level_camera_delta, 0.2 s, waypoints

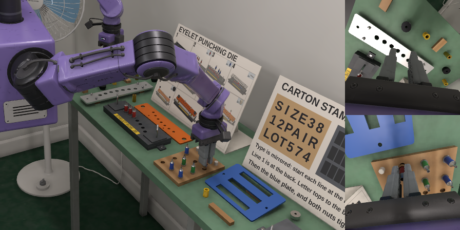R 163 855 1274, 0 100 0, -82 0 -58, 11. L -170 780 1763, 0 100 0, 48 0 88, 26. Base. Camera 902, 4 49 87, 100 -8 0

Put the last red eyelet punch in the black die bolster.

R493454508500500500496 L500500500500500500500 B500500500
